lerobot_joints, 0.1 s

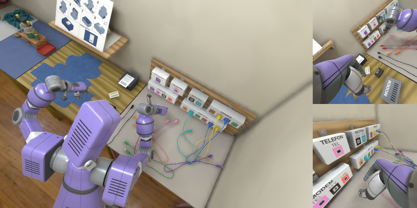R joints 64 11 -15 106 -24 -108 102, 613 -260 147, 63 4 -77, -1 -100 -6, 16, tips 15 25 124, 15 69 125, 7 44 74, -10 40 66. L joints 84 59 -22 122 82 -94 15, 459 219 263, 0 -1 -100, -82 57 0, 15, tips 15 -25 124, 15 -68 125, 6 -43 75, -10 -40 67. Torso joints 387. Base. Camera -33 -281 1251, 51 5 -86, 27 -96 10
{"right_j1.pos": 64.0, "right_j2.pos": 11.3, "right_j3.pos": -15.1, "right_j4.pos": 105.7, "right_j5.pos": -24.4, "right_j6.pos": -107.7, "right_j7.pos": 102.3, "right_grip.pos": 17, "right_thumb_x.pos": 15.1, "right_thumb_y.pos": 24.7, "right_thumb_z.pos": 124.2, "right_index_x.pos": 14.9, "right_index_y.pos": 68.5, "right_index_z.pos": 125.2, "right_middle_x.pos": 6.7, "right_middle_y.pos": 43.9, "right_middle_z.pos": 73.9, "right_ring_x.pos": -9.9, "right_ring_y.pos": 40.4, "right_ring_z.pos": 66.1, "left_j1.pos": 83.9, "left_j2.pos": 58.6, "left_j3.pos": -21.7, "left_j4.pos": 122.3, "left_j5.pos": 82.3, "left_j6.pos": -94.3, "left_j7.pos": 14.8, "left_grip.pos": 16, "left_thumb_x.pos": 15.0, "left_thumb_y.pos": -25.3, "left_thumb_z.pos": 124.4, "left_index_x.pos": 15.1, "left_index_y.pos": -68.0, "left_index_z.pos": 125.3, "left_middle_x.pos": 6.2, "left_middle_y.pos": -43.3, "left_middle_z.pos": 74.6, "left_ring_x.pos": -10.0, "left_ring_y.pos": -40.1, "left_ring_z.pos": 66.5, "t1.pos": 387.1, "forward.pos": 0.0, "left.pos": 0.0, "turn_left.pos": 0.0}

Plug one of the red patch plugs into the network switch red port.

{"right_j1.pos": 61.2, "right_j2.pos": 8.4, "right_j3.pos": -19.9, "right_j4.pos": 102.0, "right_j5.pos": -27.9, "right_j6.pos": -106.2, "right_j7.pos": 106.3, "right_grip.pos": 17, "right_thumb_x.pos": 15.1, "right_thumb_y.pos": 24.7, "right_thumb_z.pos": 124.1, "right_index_x.pos": 14.9, "right_index_y.pos": 69.2, "right_index_z.pos": 125.3, "right_middle_x.pos": 6.6, "right_middle_y.pos": 44.1, "right_middle_z.pos": 73.2, "right_ring_x.pos": -9.8, "right_ring_y.pos": 40.4, "right_ring_z.pos": 65.9, "left_j1.pos": 83.7, "left_j2.pos": 58.6, "left_j3.pos": -21.7, "left_j4.pos": 122.4, "left_j5.pos": 82.3, "left_j6.pos": -94.1, "left_j7.pos": 14.7, "left_grip.pos": 16, "left_thumb_x.pos": 15.2, "left_thumb_y.pos": -24.6, "left_thumb_z.pos": 124.7, "left_index_x.pos": 15.6, "left_index_y.pos": -68.3, "left_index_z.pos": 125.8, "left_middle_x.pos": 6.1, "left_middle_y.pos": -43.1, "left_middle_z.pos": 74.5, "left_ring_x.pos": -10.0, "left_ring_y.pos": -40.0, "left_ring_z.pos": 66.6, "t1.pos": 387.9, "forward.pos": 0.0, "left.pos": 0.0, "turn_left.pos": 0.0}
